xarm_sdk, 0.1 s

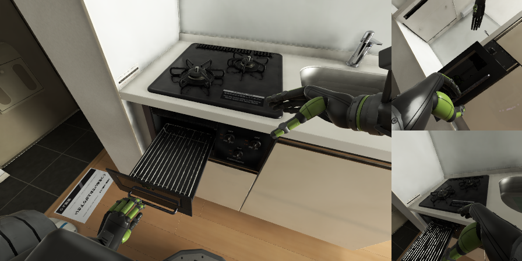R 434 -45 319, -9 76 -64, 99 11 -1, 96, tips 15 -12 123, 21 106 124, 4 106 125, -13 107 122, -28 104 102. L 219 256 13, 82 -7 -56, -56 6 -83, 23, tips 15 -25 124, 21 -60 123, 4 -65 123, -13 -65 121, -27 -71 109. Camera 95 27 575, 66 23 -72, 33 -94 0
right.set_servo_cartesian([433.8, -44.6, 318.6, -179.2, -50.1, 95.7])
right.set_gripper_position(850)
right.move_thumb(14.9, -12.0, 123.1)
right.move_index(21.1, 105.6, 124.2)
right.move_middle(3.9, 106.3, 125.3)
right.move_ring(-12.6, 106.7, 121.6)
right.move_little(-28.1, 104.3, 102.2)
left.set_servo_cartesian([218.6, 256.1, 13.0, -124.4, 0.9, -95.3])
left.set_gripper_position(201)
left.move_thumb(15.1, -24.9, 124.5)
left.move_index(20.7, -60.3, 123.2)
left.move_middle(4.4, -64.9, 123.2)
left.move_ring(-12.6, -65.4, 120.5)
left.move_little(-27.3, -70.8, 109.3)

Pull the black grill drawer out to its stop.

right.set_servo_cartesian([433.2, -44.6, 318.8, -179.2, -50.1, 95.5])
left.set_servo_cartesian([203.9, 279.4, 27.5, -124.3, 0.9, -98.8])
left.set_gripper_position(148)
left.move_thumb(16.1, -33.9, 122.5)
left.move_index(20.9, -63.8, 124.8)
left.move_middle(4.3, -66.2, 124.0)
left.move_ring(-12.6, -66.3, 121.8)
left.move_little(-27.3, -67.8, 109.3)
